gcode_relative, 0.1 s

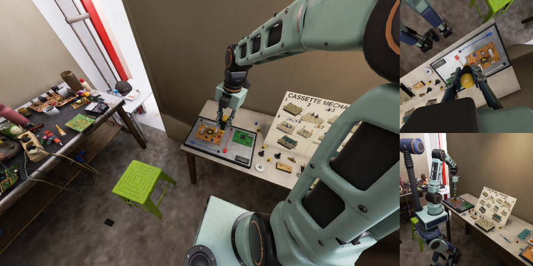R 393 209 1007, -3 2 -100, 28 96 1, 28. Base. Camera -12 162 1463, 56 22 -80, 37 -93 0

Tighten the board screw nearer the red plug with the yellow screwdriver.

G91 G1 X0.0 Y0.6 Z0.0 A0.4 B0.1 C-11.6 S19.1
